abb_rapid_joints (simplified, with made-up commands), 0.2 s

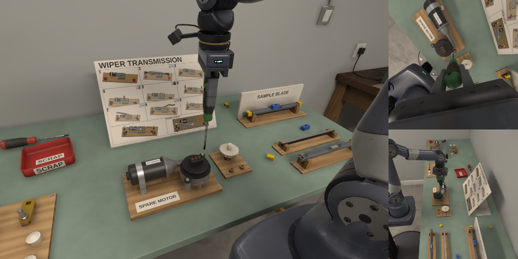R joints -18 13 93 0 75 123, 408 112 1125, 0 0 -100, 97 -26 0, 32. Torso joints 550. Base. Camera -22 348 1359, 75 -35 -56, -40 -92 4
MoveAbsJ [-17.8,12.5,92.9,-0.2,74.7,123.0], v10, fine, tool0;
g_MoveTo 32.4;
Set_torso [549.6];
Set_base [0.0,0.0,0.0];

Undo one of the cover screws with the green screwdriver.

MoveAbsJ [-17.7,13.2,93.1,-0.2,73.9,122.8], v30, fine, tool0;
g_MoveTo 23.7;
